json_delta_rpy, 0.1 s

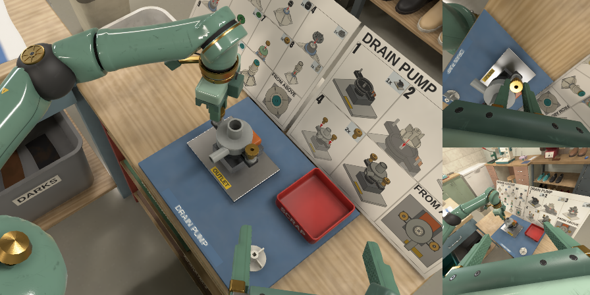R 395 -187 447, 74 45 -50, 52 -86 -1, 110. L 637 113 141, 0 -1 -100, 96 28 0, 25. Base. Camera 255 -184 831, 40 30 -87, 62 -78 2

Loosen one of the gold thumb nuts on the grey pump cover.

{"left": {"position": {"x": 0.2, "y": 0.4, "z": 0.0}, "rotation": {"roll": 0.1, "pitch": 0.1, "yaw": 11.9}, "grip": 0.00}}
